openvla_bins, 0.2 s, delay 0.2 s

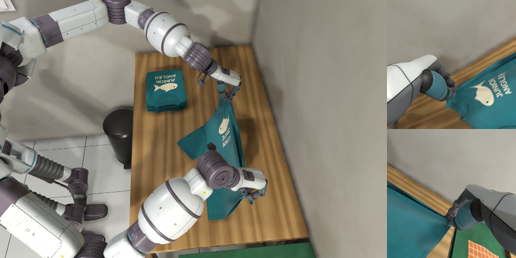R 185 213 1042, 5 58 81, 100 -9 0, 0, tips 22 49 154, 31 66 156, 4 59 152. L 147 -133 1288, 7 58 81, -99 12 0, 0, tips 20 -51 153, 30 -60 154, 3 -60 154. Base. Camera 1181, -3 -58 -81

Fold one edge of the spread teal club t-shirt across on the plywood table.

131 116 112 128 128 128 0 128 128 128 128 128 128 128 128 128 131 116 112 128 128 128 0 128 128 128 128 128 128 128 128 128 128 128 128
